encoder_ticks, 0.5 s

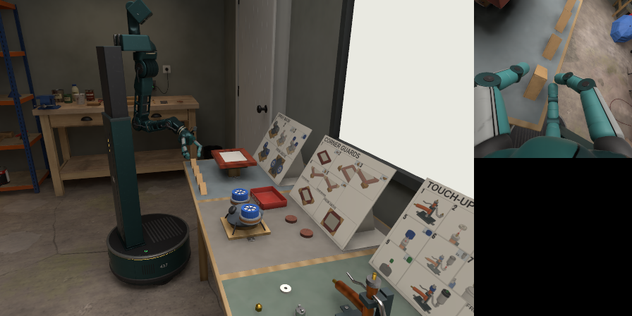R joints 65 -22 126 5 -43 111, 163 -348 60, -24 -75 -62, -95 31 0, 34, tips 0 -52 152, 10 6 153, -10 6 153. Torso joints 665. Base. Camera -483 -1852 609, 51 80 -33, 85 -53 0
2789,1801,3486,2108,1560,3312,34,0,-52,152,10,6,153,-10,6,153,665,0,0,2048

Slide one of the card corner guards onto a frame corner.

2773,1804,3404,2095,1640,3326,34,0,-52,153,10,6,153,-10,6,153,665,0,0,2048
